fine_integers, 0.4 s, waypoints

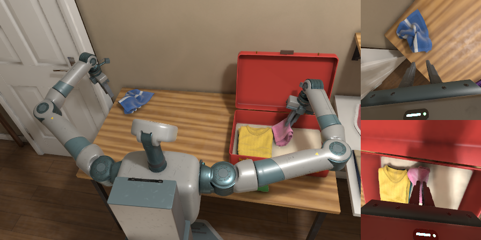R 532 -540 866, 1 27 -96, -7 -96 -27, 8. L 658 444 943, 13 -11 -99, -63 -77 0, 36. Base. Camera -574 -287 2050, 67 18 -72, 15 -98 -11
53245,-54007,86583,-28680,1089,-40,806,65801,44416,94323,28958,-10335,2464,3626,0,0,0

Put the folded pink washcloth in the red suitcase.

53027,-57307,82602,-28671,1086,-49,534,65807,44411,94327,28947,-10329,2466,3626,-1,-6,3
